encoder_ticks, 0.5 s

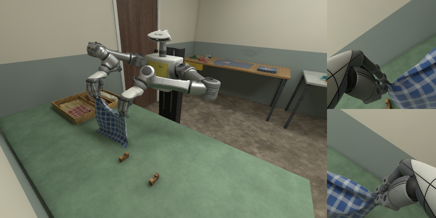R joints 101 44 -75 91 -121 70 -104, 707 11 1046, 26 11 -96, 96 3 26, 0, tips 18 46 135, 26 54 136, 8 54 137, -11 52 132. L joints 69 68 -58 119 46 -71 74, 708 239 1018, 26 -6 -96, -97 -2 -26, 0, tips 19 -52 131, 27 -61 136, 6 -51 132, -11 -53 131. Torso joints 604. Base. Camera 1113 754 1410, -72 -49 -50, -58 81 3
3200,2545,1194,3084,675,2845,865,0,18,46,135,26,54,136,8,54,137,-11,52,132,2836,2827,1387,3403,2568,1236,2888,0,19,-52,131,27,-61,136,6,-51,132,-11,-53,131,604,0,0,2048

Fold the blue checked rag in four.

3187,2552,1183,3157,650,2869,925,0,22,79,118,20,35,127,5,41,130,-11,52,132,2791,2849,1386,3464,2535,1235,2919,0,21,-73,120,21,-41,128,6,-50,131,-11,-53,131,604,0,0,2048
